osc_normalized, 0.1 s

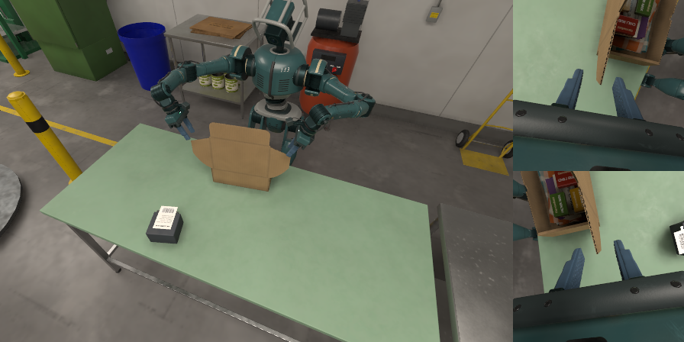R 597 -227 1131, -4 41 -91, 99 16 3, 44. L 525 220 1127, 8 -40 -91, -99 -15 -2, 44. Base. Camera 1322 353 1857, -64 -23 -74, -36 93 2

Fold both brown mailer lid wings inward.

[-0.013, 0.008, -0.025, 0.000, 0.000, 0.000, 0.38, -0.013, -0.015, -0.020, 0.001, -0.002, 0.018, 0.38, 0.000, 0.000, 0.000]
